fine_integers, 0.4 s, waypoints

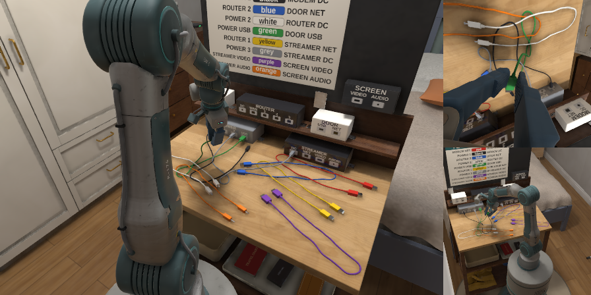R 501 115 138, 25 16 -96, 65 71 29, 15. Base. Camera -217 -268 645, 74 37 -56, 42 -91 -5
50101,11548,13828,10836,27412,3656,1543,0,0,0

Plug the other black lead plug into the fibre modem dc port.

45704,3925,12824,16883,23526,2827,868,0,-2,-1
